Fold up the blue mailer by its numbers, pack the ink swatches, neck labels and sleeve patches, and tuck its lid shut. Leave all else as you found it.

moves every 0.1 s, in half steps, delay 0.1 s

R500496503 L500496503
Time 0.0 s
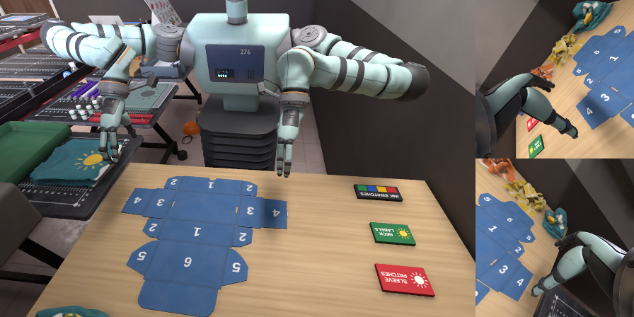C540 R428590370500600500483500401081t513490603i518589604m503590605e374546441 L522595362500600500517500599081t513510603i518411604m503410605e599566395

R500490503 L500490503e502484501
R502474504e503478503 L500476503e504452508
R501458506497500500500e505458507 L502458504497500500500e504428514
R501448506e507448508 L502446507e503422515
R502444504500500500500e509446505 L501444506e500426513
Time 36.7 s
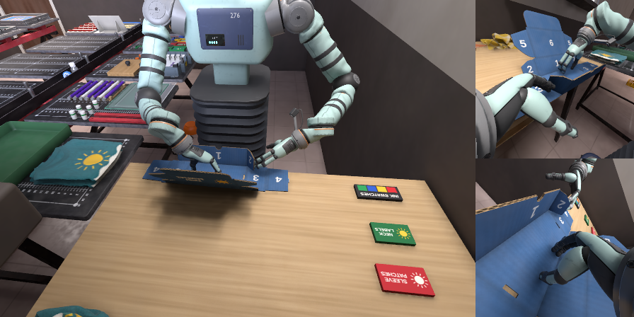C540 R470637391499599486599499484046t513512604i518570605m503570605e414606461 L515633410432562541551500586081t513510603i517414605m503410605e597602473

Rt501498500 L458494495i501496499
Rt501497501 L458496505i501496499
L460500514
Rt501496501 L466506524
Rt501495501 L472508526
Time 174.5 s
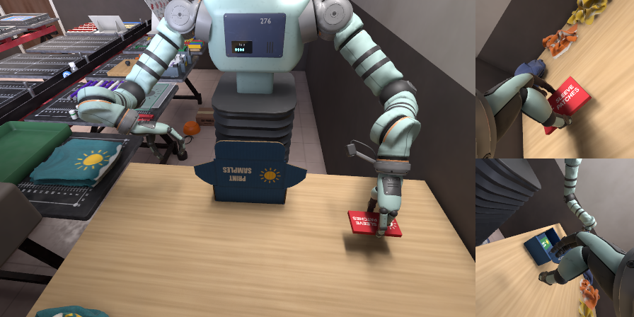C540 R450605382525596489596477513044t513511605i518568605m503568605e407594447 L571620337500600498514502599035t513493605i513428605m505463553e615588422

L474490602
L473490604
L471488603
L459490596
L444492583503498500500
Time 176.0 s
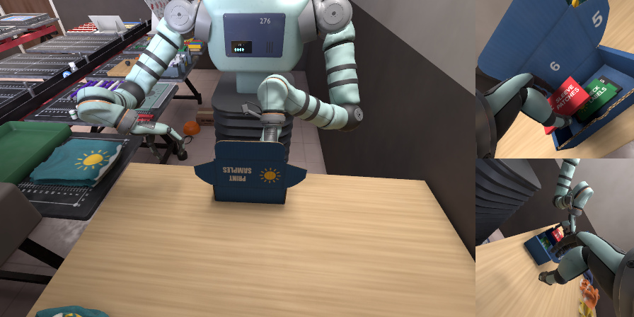C540 R450605382525596489596477513044t513511605i518568605m503568605e407593447 L512618380500600500509500600035t513493605i513428605m505462553e579606422

L472498506e477496494
L495496503e495498496
hold
hold
hold
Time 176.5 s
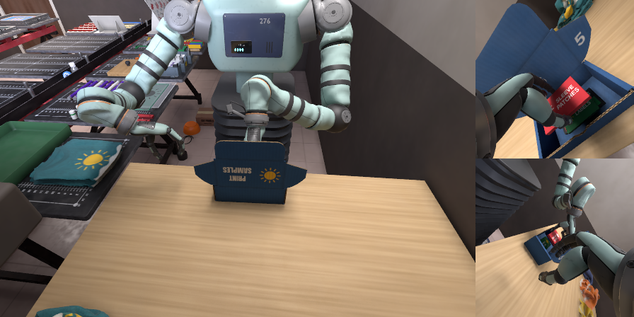C540 R450605382525596489596477513044t513511605i518568605m503568605e407594447 L504618381500600499510501600035t513493605i513428605m505462553e572605421

hold
L504498501
hold
L504496501
hold
hold
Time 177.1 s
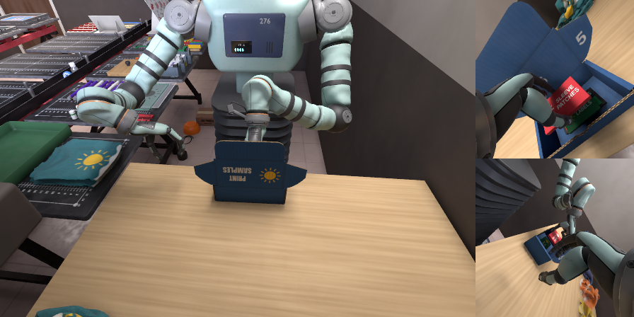C540 R450605382525596489596477513044t513511605i518568605m503568605e407594447 L505618380500600499510501600035t513493605i513428605m505462553e573605421

hold
L502522501
L500544503
L500550503
L500548500
L500536500
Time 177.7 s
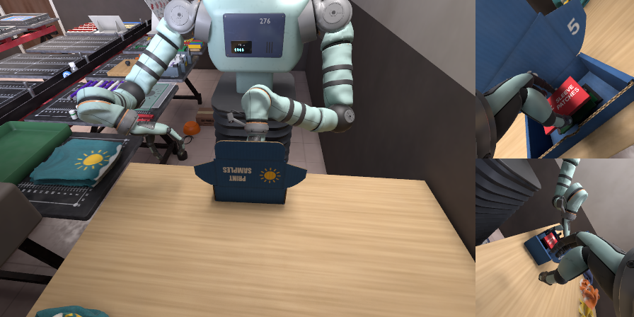C540 R450605382525596489596477513044t513511605i518568605m503568605e407594447 L504626380500600499509501600035t513493605i513428605m505462553e576606422

L502520501t500491500i500509500
L503508503t500497500i500503500e504494495
Lt500501500i500499500
Lt500501500i500499500
Lt500502500i500498500
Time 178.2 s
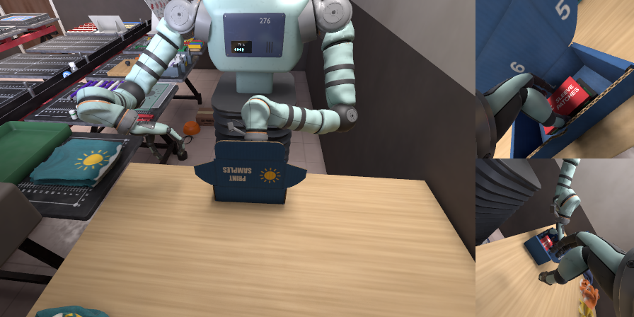C540 R450605382525596489596477513044t513511605i518568605m503568605e407593447 L504632380500600499509501600037t513494605i513427605m505462553e578605422

Lt500502500i500498500
Lt500506500i500495500m500500501
Li500495500m500501505
Lm500500505
Li500499500m500500505
L502490501m500500505
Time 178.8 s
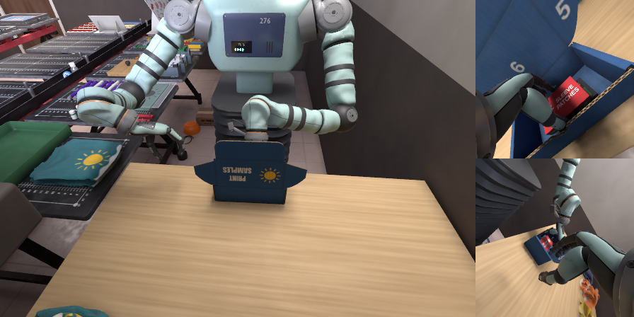C540 R450605382525596489596477513044t513511605i518568605m503568605e407593447 L504632380500600499509501600047t513501605i513420605m505463557e578605422

L503458503
L507426503500504500500
L522424505497514500500m500500501e511488486
L536434506494526501500
L547450505494530501500
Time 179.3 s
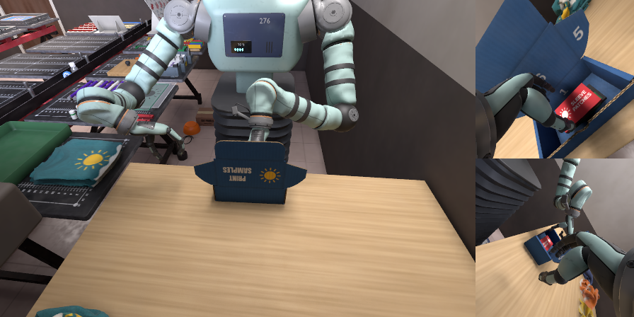C540 R450605382525596489596476513044t513511605i518568605m503568605e407593447 L507618381499600498517502598047t513501605i513420605m505463562e578604420

L549464506496532502500
L548470508496532502500
L546472506493530502500
L536478506494524501500
L526482506497518500500
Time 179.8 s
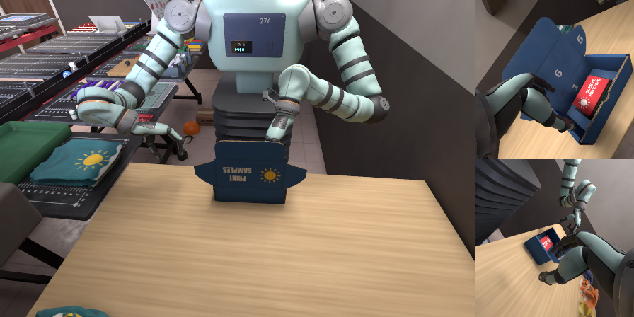C540 R450605382525596489596477513044t513511605i518568605m503568605e407593447 L520609382496600493545508589047t513501605i513420605m505463562e597598419

L513488503
L504496501500502500500
hold
hold
hold
hold
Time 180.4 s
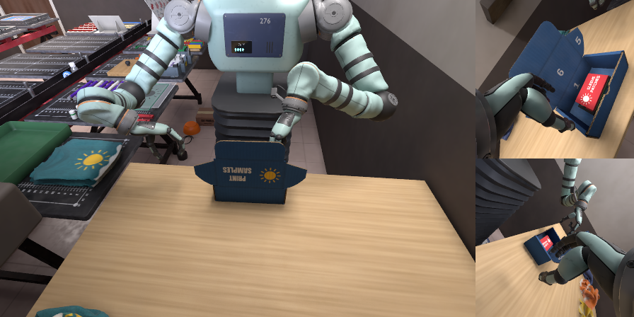C540 R450605382525596489596477513044t513511605i518568605m503568605e407593447 L522608382496600492550509586047t513501605i512420605m505463562e603595420

L500496503
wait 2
L500498503
Lt499501500i501499500m500500504
Lt499504500i502495500m499499518
Lt500507499i504492499m498481535
Lt500508499i504493499m498454537
Lm499455524
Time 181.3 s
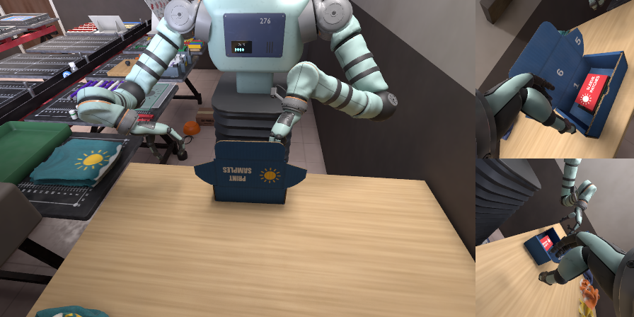C540 R450605382525596489596477513044t513511605i518568605m503568605e407593447 L522608382496600492550509586059t513506604i515414605m504455591e603595420

Lm500466507
Lm500484500
hold
hold
hold
hold
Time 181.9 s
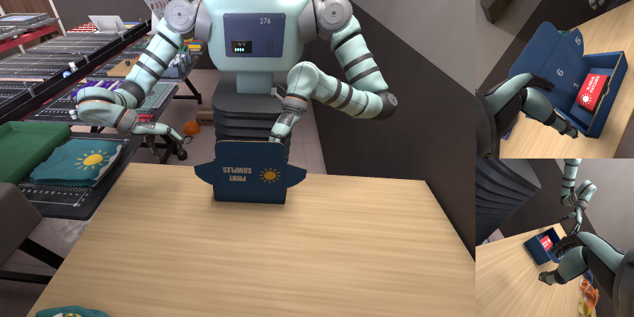C540 R450605382525596489596477513044t513511605i518568605m503568605e407593447 L522608382496600492550509586081t513510603i517411604m503411605e603595420

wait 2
Le492510507
L500496503e473540527
Le452560544
Le440564552
Le433558554
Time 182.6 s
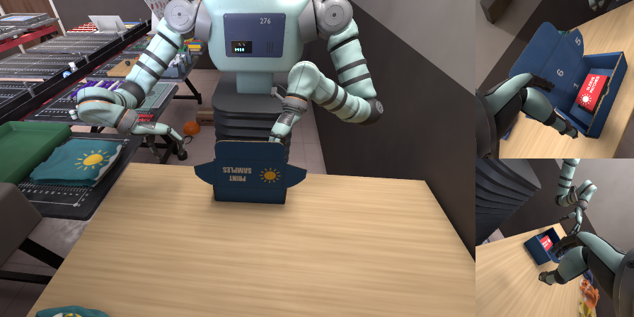C540 R450605382525596489596477513044t513511605i518568605m503568605e407593447 L522608382495600493550509586081t513510603i517411604m503411605e597603425

L502498501e433548551
Le457526532
hold
hold
hold
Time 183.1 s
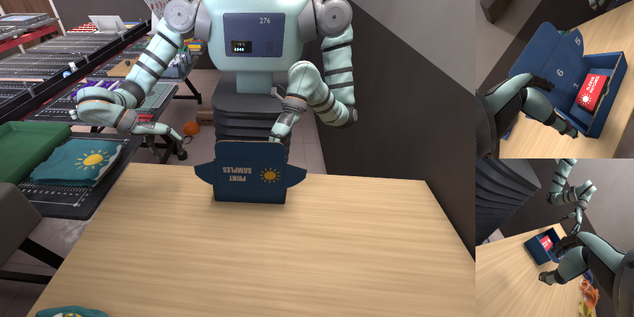C540 R450605382525596489596477513044t513511605i518568605m503568605e407593447 L522608382496600493550509586081t513510603i517411604m503411605e584613435

hold
hold
R522488489501488498500 L513492500496516502500t500491501i500507501m500505500
R541478474501476498500 L525486497492530504500t500485501i500513501m500510500
R549474468503472500500 L532486495491534505500t500485501i500513501m500512500
R551474469504472498500 L532486498491534505500t500488500i500511500m500512500
